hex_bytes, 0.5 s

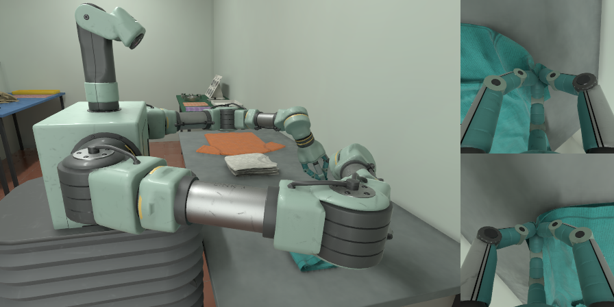R 356 430 578, 37 93 9, -80 27 54, 2, tips 0 -10 143, 8 3 143, -8 3 142. L 329 385 889, 49 87 11, 77 -49 41, 0, tips 0 11 144, 5 -4 142, -6 -3 142. Base. Camera 473, 1 32 95, 100 -2 0

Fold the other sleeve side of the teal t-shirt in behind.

84083C7B588E77A7FFE9E8008008008008008008008008008456F36CC79E7DE7FAE56800800800800800800800800800800800800
